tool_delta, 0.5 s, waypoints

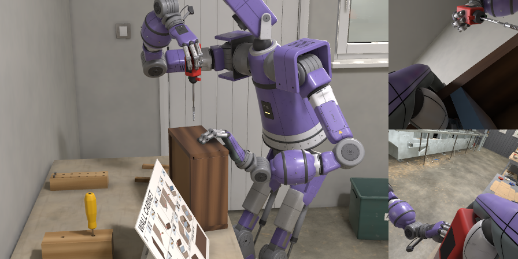R 4 312 1767, 25 97 6, 35 -3 -94, 33, tips -3 21 121, 21 65 124, 4 74 126, -16 67 122. L 20 539 1600, -96 0 -27, 1 100 -5, 10, tips 15 -35 124, 19 -59 125, 4 -60 125, -12 -59 122. Base. Camera 791, 0 29 96, 100 1 0

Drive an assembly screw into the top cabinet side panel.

R498500508499501501485t515548481i499475489m500482494r503494498 L500500500500500500490t505462480i501523490m500511495r501507497 B500500500
